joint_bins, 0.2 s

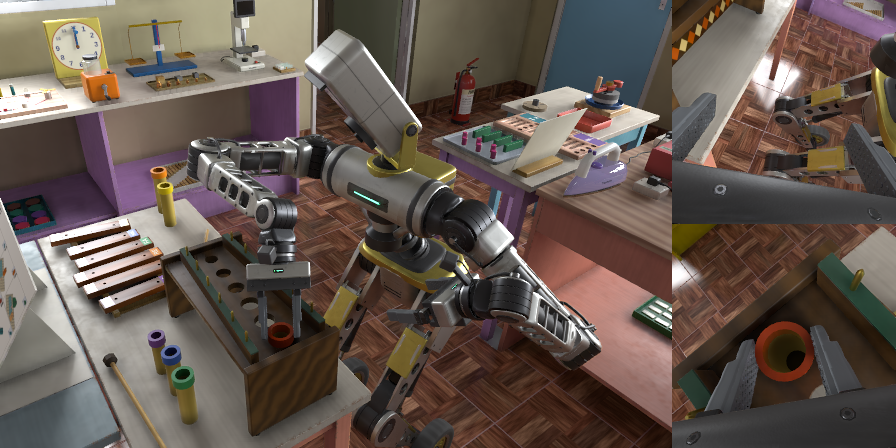R joints 103 13 -90 97 -101 59 39, 469 116 930, 39 49 -78, 78 -63 0, 45. L joints -9 57 41 131 -47 97 -42, 245 239 948, -1 -85 -52, -100 -1 3, 110. Torso joints 264. Base. Camera 921 652 1599, -62 -57 -53, -69 72 4

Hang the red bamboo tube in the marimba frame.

128 128 128 128 128 128 128 137 128 128 128 128 128 128 128 255 128 128 128 128
